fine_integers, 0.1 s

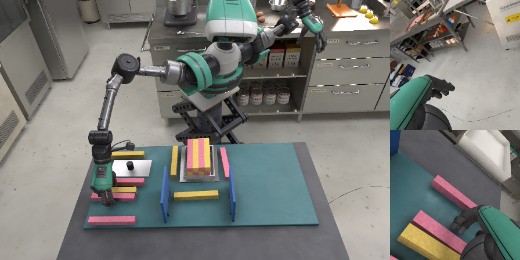R 270 -766 37, -9 8 -99, 72 -68 -12, 56, tips 15 11 124, 24 82 126, 6 82 125, -10 40 66, -21 39 60. L 337 312 249, 0 0 -100, -100 0 0, 96, tips 15 12 123, 21 -106 124, 4 -106 125, -13 -107 122, -28 -104 102. Base. Camera 1005 -956 933, -58 47 -66, 66 75 -5
26981,-76578,3660,-27804,-12045,792,5594,1467,1124,12440,2387,8231,12565,594,8205,12514,-981,3996,6617,-2117,3874,5990,33705,31199,24943,22213,-22213,-4,9600,1506,1200,12308,2111,-10568,12423,395,-10621,12529,-1255,-10690,12154,-2815,-10439,10221,0,0,0

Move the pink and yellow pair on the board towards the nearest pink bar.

27859,-77368,3618,-27788,-12042,815,5546,1469,1094,12436,2381,8181,12565,590,8207,12510,-986,4003,6585,-2091,3866,5997,33717,31205,24939,22215,-22213,-2,9600,1504,1197,12309,2112,-10565,12424,395,-10619,12530,-1256,-10691,12154,-2816,-10438,10222,-1,-1,1
